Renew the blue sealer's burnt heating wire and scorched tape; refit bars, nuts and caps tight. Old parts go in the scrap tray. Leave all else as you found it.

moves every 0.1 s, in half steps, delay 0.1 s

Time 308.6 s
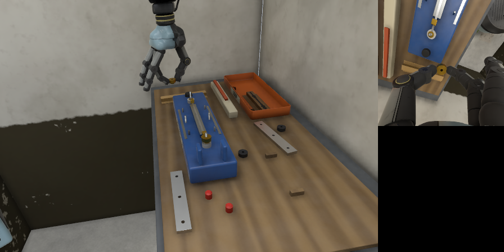C531 R483577461500600501414500450020t500479675i530603673m500522678r470598675e472455361

R570508445498480500500
R544518465500486500500i500497501r500497501
R521522483
Ri500497501
R502506502498500500500i500496502
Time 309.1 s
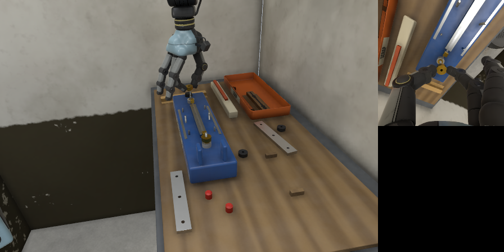C531 R493580452500600501419500441020t500479675i530598675m500522678r470594676e477456354

hold
hold
R504504503
R506506503
R505506505
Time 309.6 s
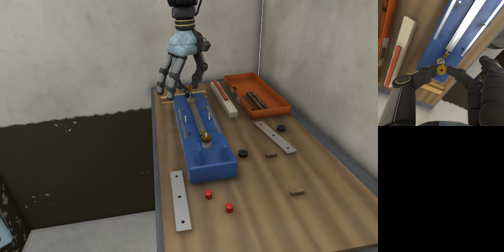C531 R494580452500600500419500441020t500479675i530595677m500522678r470594676e477456354

hold
hold
R502504500
hold
hold
hold
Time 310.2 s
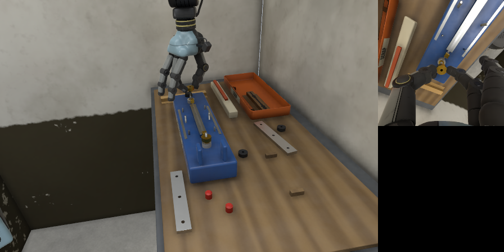C531 R494580452500600500419500441020t500479675i530595677m500522678r470594676e477456355

R500504502
R500508502
R502512502
R502512502
R502512502
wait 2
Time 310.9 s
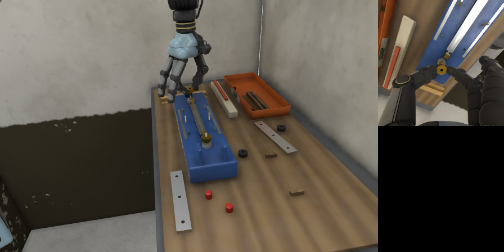C531 R494582452500600500419500441020t500479675i530595677m500522678r470594676e478457355

hold
R502512500
R502522500
R502526502
R502522502500506500500
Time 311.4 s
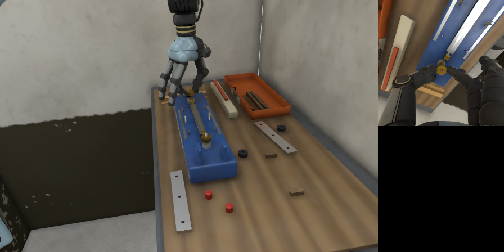C531 R494586452500600500419500441020t500479675i530595677m500522678r470594676e478459356

R502514502500538500500
R502508500500574500500
R502504500500592500500e464466510
R502504500500594500500m500487496
R502506500500594500500
